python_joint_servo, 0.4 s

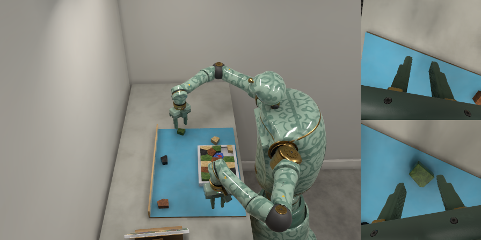R joints 107 48 -96 96 -121 106 67, 546 -261 71, 0 0 -100, -80 -61 0, 51. L joints 122 78 -103 133 134 -112 11, 380 323 104, 0 0 -100, 99 16 0, 29. Torso joints 256. Base. Camera 469 1355 1379, 4 -78 -62, -100 -2 -4
right.servo_j([1.860, 0.843, -1.670, 1.683, -2.104, 1.847, 1.171])
right.gripper.move(0.051)
left.servo_j([2.122, 1.366, -1.797, 2.327, 2.340, -1.958, 0.187])
left.gripper.move(0.029)
torso.move(0.256)
base.move(0.000, 0.000, 0.000)

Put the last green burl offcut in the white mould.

right.servo_j([1.779, 0.842, -1.574, 1.684, -2.184, 1.906, 1.887])
